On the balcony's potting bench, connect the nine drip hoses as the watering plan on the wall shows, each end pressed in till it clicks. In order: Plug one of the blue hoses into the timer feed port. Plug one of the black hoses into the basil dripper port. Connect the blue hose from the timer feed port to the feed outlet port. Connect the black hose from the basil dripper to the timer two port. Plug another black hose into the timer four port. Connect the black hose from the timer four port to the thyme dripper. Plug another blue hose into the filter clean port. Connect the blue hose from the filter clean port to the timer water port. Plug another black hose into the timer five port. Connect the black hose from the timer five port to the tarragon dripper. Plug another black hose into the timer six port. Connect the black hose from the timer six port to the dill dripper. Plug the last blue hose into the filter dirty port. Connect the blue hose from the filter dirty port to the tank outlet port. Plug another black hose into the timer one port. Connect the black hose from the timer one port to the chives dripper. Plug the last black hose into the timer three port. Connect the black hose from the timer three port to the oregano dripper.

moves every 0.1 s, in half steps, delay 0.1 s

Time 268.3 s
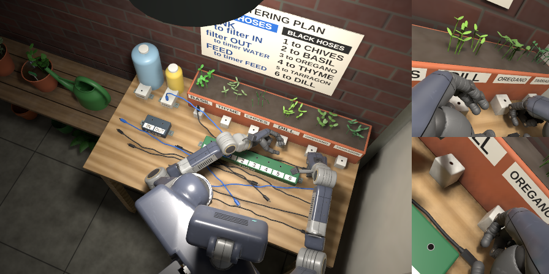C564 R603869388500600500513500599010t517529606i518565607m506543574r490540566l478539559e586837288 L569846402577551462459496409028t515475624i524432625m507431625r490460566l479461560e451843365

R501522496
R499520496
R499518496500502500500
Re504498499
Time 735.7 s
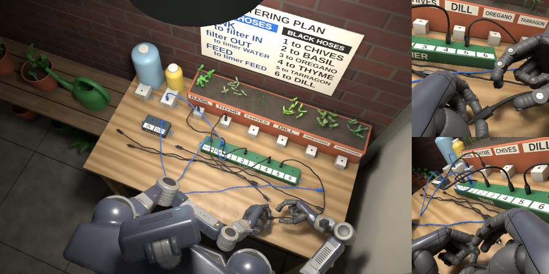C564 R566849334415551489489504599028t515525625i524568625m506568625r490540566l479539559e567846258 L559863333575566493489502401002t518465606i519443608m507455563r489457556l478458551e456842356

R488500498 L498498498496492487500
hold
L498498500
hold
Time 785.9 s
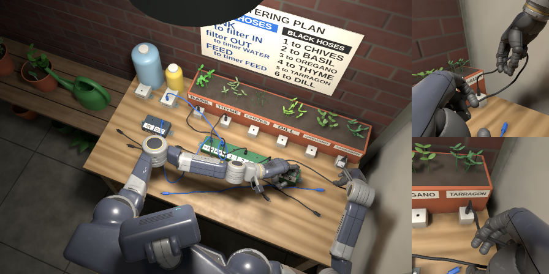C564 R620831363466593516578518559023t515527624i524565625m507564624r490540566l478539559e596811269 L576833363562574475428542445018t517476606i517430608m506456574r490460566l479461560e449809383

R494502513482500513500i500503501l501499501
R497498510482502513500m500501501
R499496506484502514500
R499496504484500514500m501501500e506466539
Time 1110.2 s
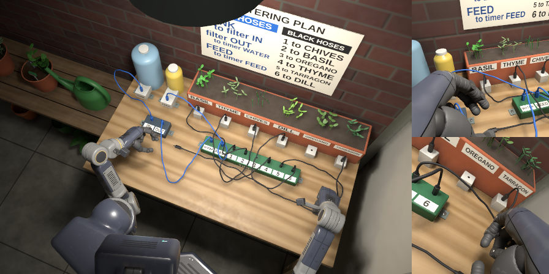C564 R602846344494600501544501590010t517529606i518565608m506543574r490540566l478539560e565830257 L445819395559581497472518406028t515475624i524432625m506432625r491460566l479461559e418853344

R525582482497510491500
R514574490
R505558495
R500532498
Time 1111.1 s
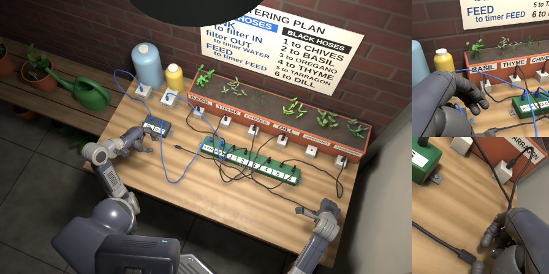C564 R608868340500600500551500586010t517529606i518565608m506543574r490540566l478539560e558839253 L445819395559581497472518406028t515475624i524432625m506432625r491460566l479461559e418853344

R498510498
R498522498500498500500
R498526498500496500500e499502494
R498524498
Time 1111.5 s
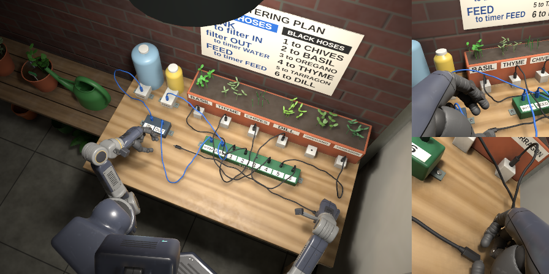C564 R608872340500600500550500587010t517529606i518565608m506543574r490540566l478539560e557839253 L445819395559581497472518406028t515475624i524432625m506432625r491460566l479461559e418853344

R500520498
R498518500
hold
R498502498
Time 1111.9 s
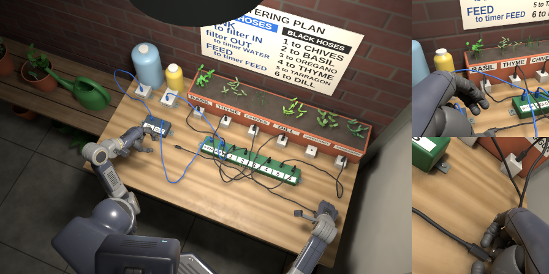C564 R608876340500600500549500587010t517529606i518565607m506543574r490540566l478539560e557840252 L445819395559581497472518406028t515475624i524432625m506432625r491460566l479461559e418853344

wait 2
Rt500505501i500496501
hold
Rt500504500i500496500
Ri500495500
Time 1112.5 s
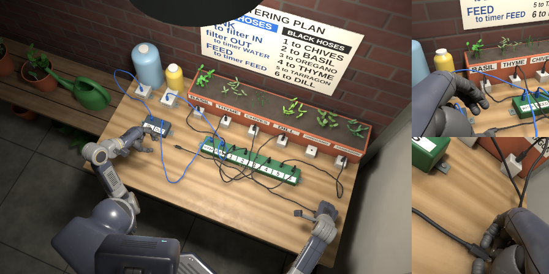C564 R608876340500600500549500587005t517533607i518562608m506543574r490540566l478539560e557840252 L445819395559581497472518406028t515475624i524432625m506432625r491460566l479461559e418853344

hold
Rt500501500i500496501
Rt500498500i500499500
Rt501501499i501498499m500500499r500500498l501500498
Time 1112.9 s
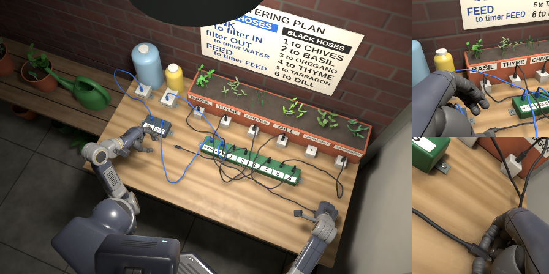C564 R608876340500600500549500587002t517534607i518559608m506543574r490540566l478539560e557840252 L445819395559581497472518406028t515475624i524432625m506432625r491460566l479461559e418853344

Rt501502498m500500497r500500497
Rt501504498i501496498l501500497
Rt500503499m500500497r500500497
Ri500497499m500500497r500500497l500500497
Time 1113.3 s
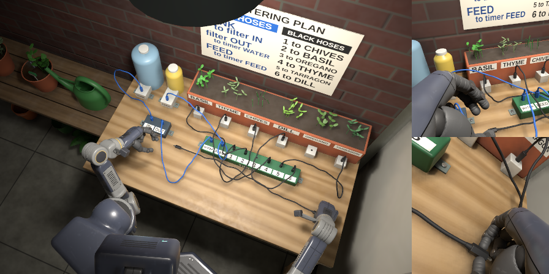C564 R608876340500600500549500587001t518534606i519558607m506543571r490540563l479539557e557840252 L445819395559581497472518406028t515475624i524432625m506432625r491460566l479461559e418853344

Rm500500497r500500497
Rm500500497r500500497l500500498
Rm500500497l500501498
R499488496t501505498i501495499m500500497r500501498
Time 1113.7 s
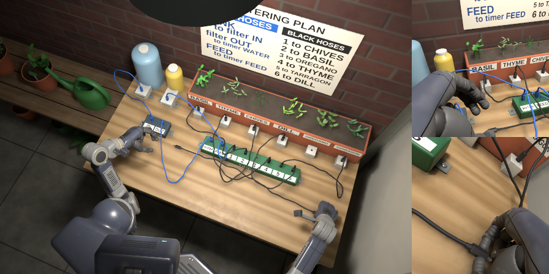C564 R608876340500600500549500587001t518534606i519558607m506543567r490540560l479539554e557840252 L445819395559581497472518406028t515475624i524432625m506432625r491460566l479461559e418853344

R497468491502498498500t501506497i501494498m500500497r500501498l500501498
R495444481507496497500m500501498
R491428466509494495500t501507497i501494497m500501498r499501498l500501498
R488420460511492496500t500507497
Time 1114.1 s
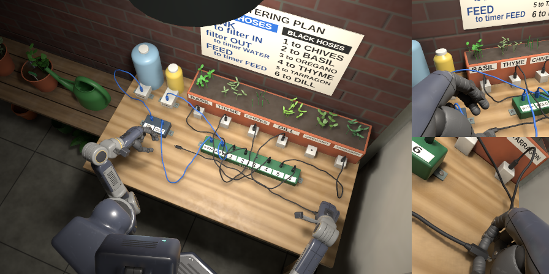C564 R607868337501600503547497588001t518535606i519557607m506544564r491541558l478540552e557840250 L445819395559581497472518406028t515475624i524432625m506432625r491460566l479461559e418853344

R486418457511492496500m500501499l500501499
R486420457511492496500r500501499
R488420460511492496500e506494473
R489418464513492494500e510490475
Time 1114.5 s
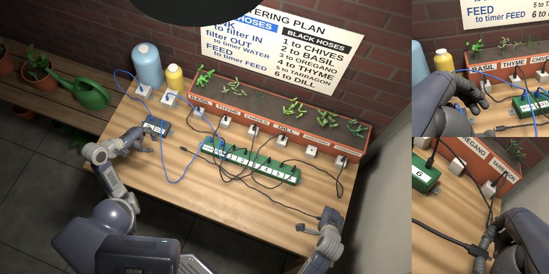C564 R605847328506599513541486590001t517535606i519557607m506545563r490542556l478542551e557841242 L445819395559581497472518406028t515475624i524432625m506432625r491460566l479461559e418853344

R489416466513494494500e511488479
R489414468513496494500
R490414472515498494500
R491414476517498495500
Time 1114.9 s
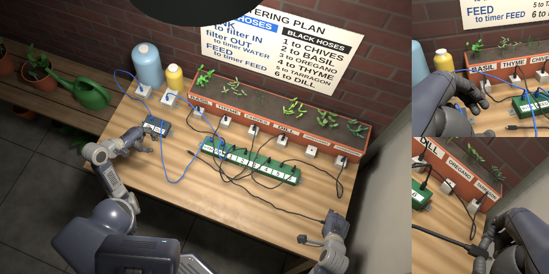C564 R603829321510597524537474589001t517535606i519557607m506545563r490542556l478542551e559839238 L445819395559581497472518406028t515475624i524432625m506432625r491460566l479461559e418853344

R491412478517500495500
R491412480517500493500
R491414480517500493500
R491414478517500493500e522474491
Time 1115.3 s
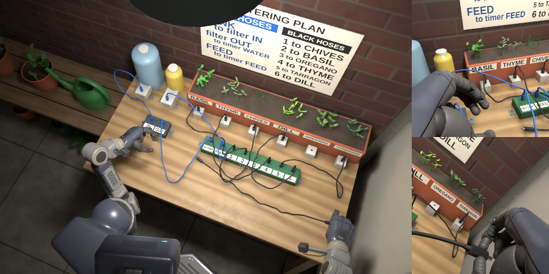C564 R601811318515593535535462586001t517535606i519557607m506545563r490542556l478542551e562836237 L445819395559581497472518406028t515475624i524432625m506432625r491460566l479461559e418853344

R491414478517500495500e524470489
R491414480517500495500
R489412480517500493500
R491414480517500493500
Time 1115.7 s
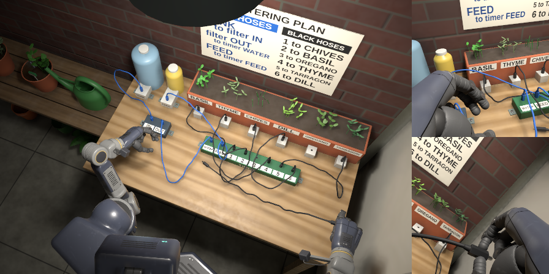C564 R600792314519586547533449580001t517535606i519557607m506545563r490542556l478542551e566830236 L445819395559581497472518406028t515475624i524432625m506432625r491460566l479461559e418853344

R491414480517500493500t502506498i501493497r500501500
R491420480515500492500
R493432483515500494500
R494452489510500498500
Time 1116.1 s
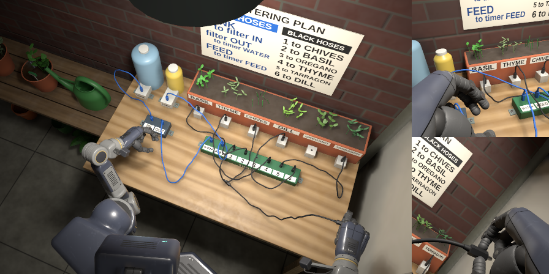C564 R598774310524579557530438573001t517535606i519557608m506545563r490543556l478542551e571822236 L445819395559581497472518406028t515475624i524432625m506432625r491460566l479461559e418853344

R497478495
hold
hold
hold
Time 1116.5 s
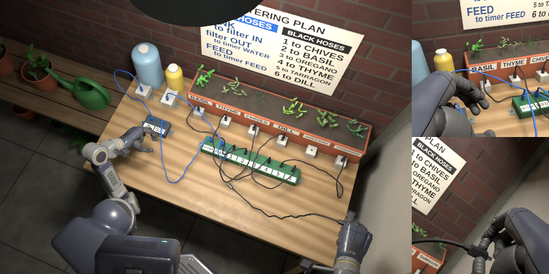C564 R598769310524577559530436571001t517535606i519557608m506545563r490543556l478542551e573819236 L445819395559581497472518406028t515475624i524432625m506432625r491460566l479461559e418853344

hold
hold
hold
hold
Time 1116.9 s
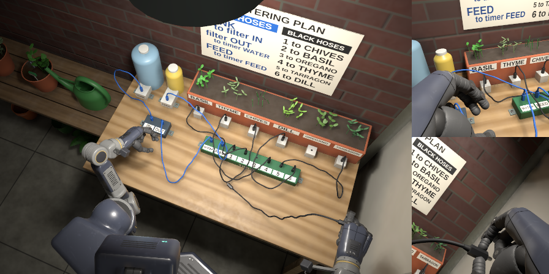C564 R598769310524577559530436571001t517535606i519557608m506545563r490543556l478542551e573820236 L445819395559581497472518406028t515475624i524432625m506432625r491460566l479461559e418853344

hold
hold
hold
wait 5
R494470501507500497500e506484499
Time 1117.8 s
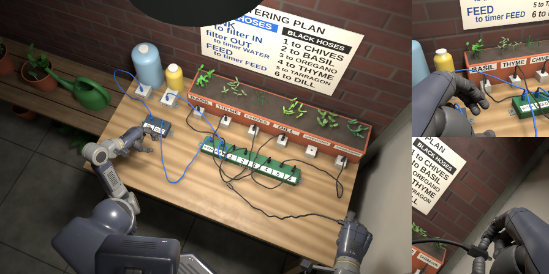C564 R598769310524577559530436571001t518535606i519557608m506545563r490543556l478542551e573820236 L445819395559581497472518406028t515475624i524432625m506432625r491460566l479461559e418853344

R491438507513500494500
R489422508515500492500
R486418510515500492500
R486416510517500495500
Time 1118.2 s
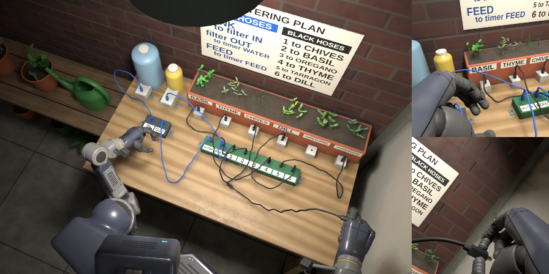C564 R597756312527570566527429565001t517535606i519557608m506545563r490543556l478542551e576811239 L445819395559581497472518406028t515475624i524432625m506432625r491460566l479461559e418853344

R486416512517500495500
R484416514517500493500
R479418515517500493500e511454518
R473422518515498494500
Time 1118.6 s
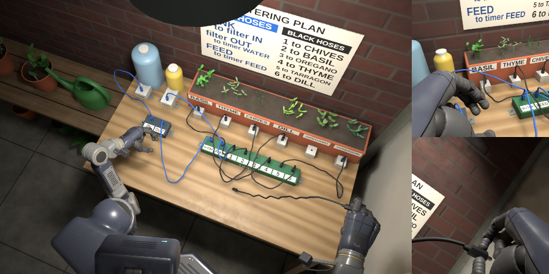C564 R594737315530560574523420555001t517535606i519557608m506545563r490543556l478542551e579801243 L445819395559581497472518406028t515475624i524432625m506432625r491460566l479461559e418853344

R468424521513498494500
R462430527513498496500
R453436531510498498500
R448440535510498498500
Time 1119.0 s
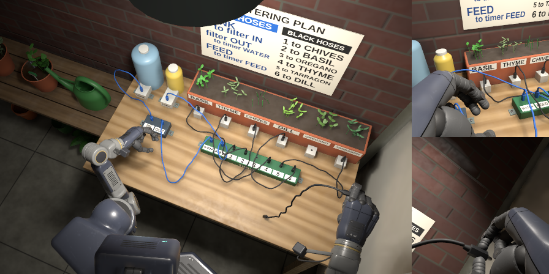C564 R588722320531552580520415548001t517535606i519557608m506545563r490543556l478542551e580792248 L445819395559581497472518406028t515475624i524432625m506432625r491460566l479461559e418853344

R444444536509498497500
R440452537508496499500
R435458539506496499500e493458529
R433466540504496501500
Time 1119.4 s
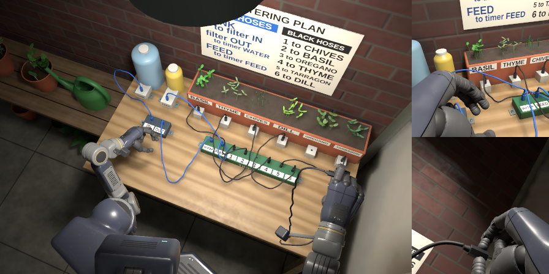C564 R574709330529546584518411543001t517535606i519557608m506545563r490543556l478542551e579779257 L445819395559581497472518406028t515475624i524432625m506432625r491460566l479461559e418853344

R429474540504494501500
R427484541504494503500
R425492541502494502500
R425498539502494502500
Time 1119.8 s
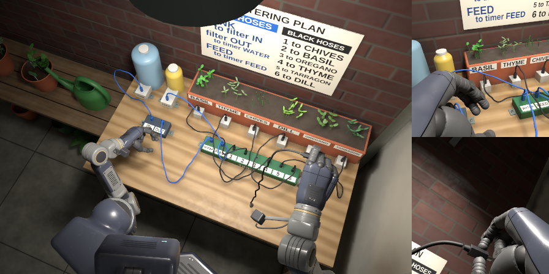C564 R560704338526545586517411542001t517535606i519557608m506545563r490543556l478542551e577773264 L445819395559581497472518406028t515475624i524432625m506432625r491460566l479461559e418853344

R424502537502494502500e483476532
R424502537500494502500
R425502539500492502500
R425502539500492502500
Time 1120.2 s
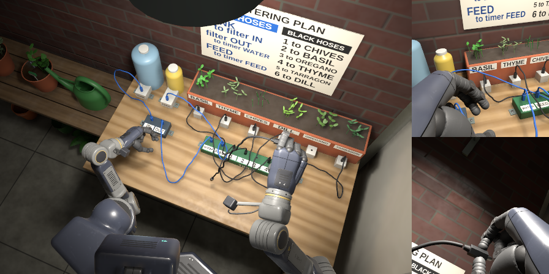C564 R543705347521545587517411542001t517535606i519557608m506545563r490543556l478542551e573767272 L445819395559581497472518406028t515475624i524432625m506432625r491460566l479461559e418853344

R425502539500494502500
R425502539499494504500
R426502537499494504500e459492558
R435502530500494502500e459500556
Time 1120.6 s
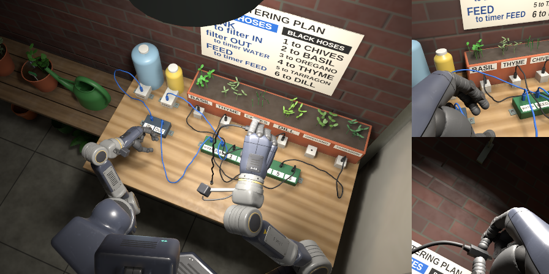C564 R526705357516546587516411543001t517535606i519557608m506545563r490543556l478542551e565762282 L445819395559581497472518406028t515475624i524432625m506432625r491460566l479461559e418853344

R448502524e470496536
R474500512502498500500
R492500499
hold
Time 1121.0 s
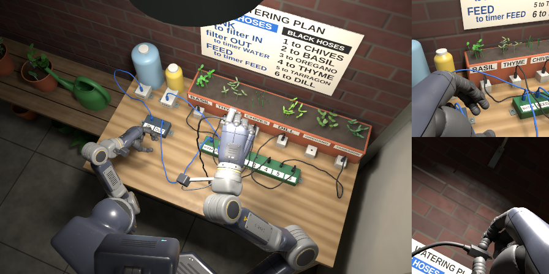C564 R514706363513546588516412544001t517535606i519557608m506545563r490543556l478542551e559761290 L445819396559581497472518406028t515475624i524432625m506432625r491460566l479461559e418853344

hold
R501498496
hold
hold
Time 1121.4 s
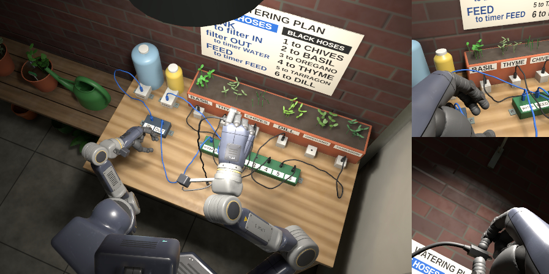C564 R515706363513546588516411544001t517535606i519557608m506545563r490543556l478542551e559761290 L445819395559581497472518406028t515475624i524432625m506432625r491460566l479461559e418853344

hold
hold
hold
hold
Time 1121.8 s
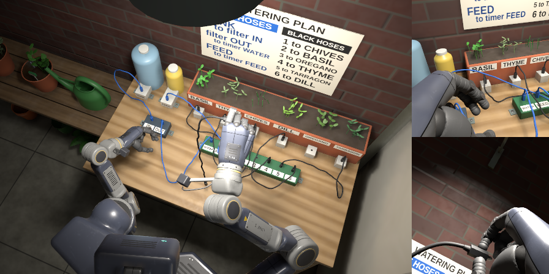C564 R515706363513546588516411544001t517535606i519557608m506545563r490543556l478542551e559761290 L445819395559581497472518406028t515475624i524432625m506432625r491460566l479461559e418853344

hold
hold
hold
hold
